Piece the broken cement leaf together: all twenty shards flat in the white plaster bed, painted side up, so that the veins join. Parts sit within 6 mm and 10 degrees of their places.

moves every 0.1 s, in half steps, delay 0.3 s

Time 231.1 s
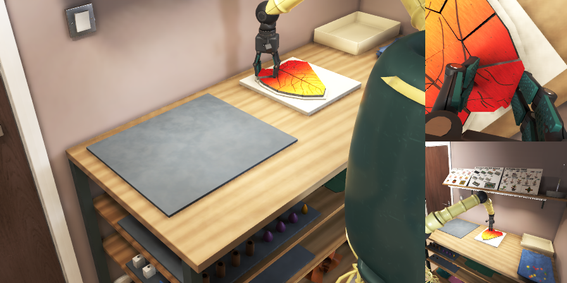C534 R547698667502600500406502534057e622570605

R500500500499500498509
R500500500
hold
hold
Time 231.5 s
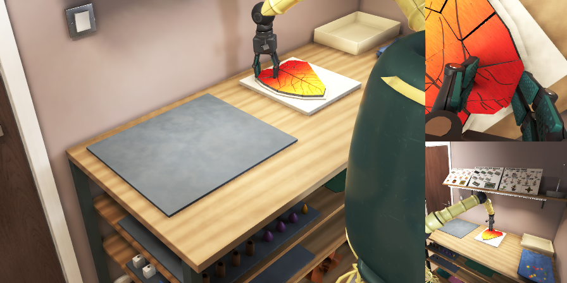C534 R547699667508600498406508534059e618572605

hold
R501484497
R503466497e520482496
R515444489497500505500
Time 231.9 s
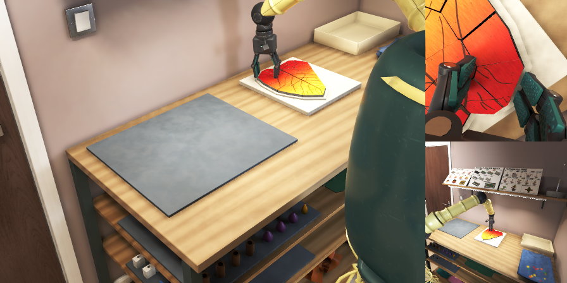C534 R547699668508600498406508534067e617572605

R532432482497500509540
R555426468494502514540
R572426457491504519540e640452486
R587432450491504524523e666466482
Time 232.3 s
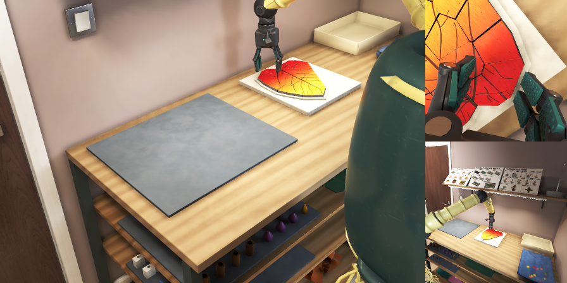C534 R548693667507600497406507534067e622568605

R593440448489504524500e673480476
R589448450489504524500e668496473
R583450451490504522500e660506470
R574456456490504522500
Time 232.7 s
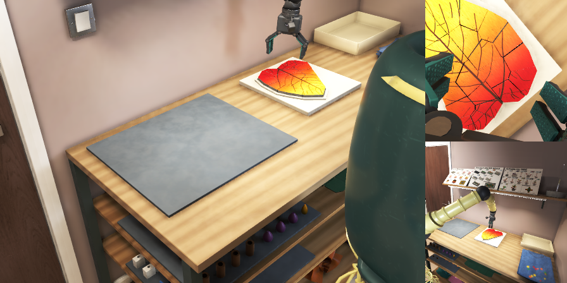C534 R566676657490599492407494536112e650558601

R564462462490504522500
R547472471491502518500
R533480479495502510500
R517490488497502503500e536516489
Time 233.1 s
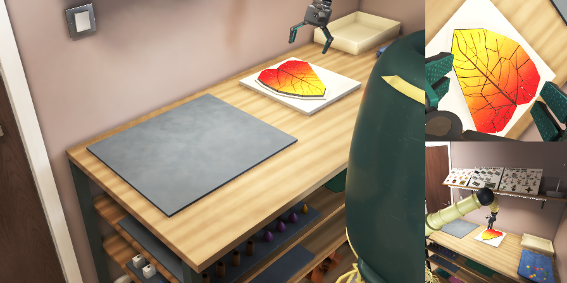C534 R583665647472595487411479540112e685558594

R505496494498500501500e514512498
Re501504502
hold
hold
